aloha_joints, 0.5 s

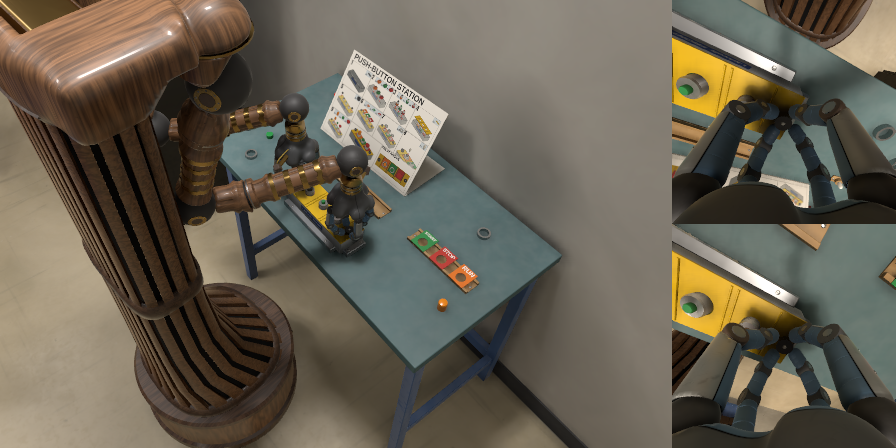R joints 57 -23 -32 122 -11 -102 83, 389 -303 77, 1 1 -100, -38 -93 -1, 27, tips 0 -24 179, 24 0 179, 0 23 179, -24 0 179. L joints -30 -1 -11 107 0 -106 15, 412 -49 75, 0 0 -100, -90 43 0, 27, tips 0 23 178, 23 0 179, 0 -23 179, -23 0 179. Torso joints 638. Base. Camera -389 -1063 1458, 43 45 -78, 73 -68 1
[-0.530, -0.024, -0.186, 1.865, -0.003, -1.842, 0.270, 0.14, 0.000, 0.023, 0.178, 0.023, 0.000, 0.179, 0.000, -0.023, 0.179, -0.023, 0.000, 0.179, 0.996, -0.396, -0.563, 2.133, -0.198, -1.785, 1.447, 0.14, 0.000, -0.024, 0.179, 0.024, 0.000, 0.179, 0.000, 0.023, 0.179, -0.024, 0.000, 0.179, 0.638, 0.000, 0.000, 0.000]

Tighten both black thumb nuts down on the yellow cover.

[-0.531, -0.021, -0.184, 1.862, -0.002, -1.843, -0.013, 0.05, 0.000, 0.014, 0.175, 0.009, 0.001, 0.173, 0.000, -0.008, 0.172, -0.008, -0.001, 0.173, 1.097, -0.422, -0.624, 2.124, -0.240, -1.768, 1.698, 0.03, 0.000, -0.013, 0.174, 0.008, 0.001, 0.172, 0.000, 0.007, 0.172, -0.009, 0.000, 0.172, 0.638, 0.000, 0.000, 0.000]
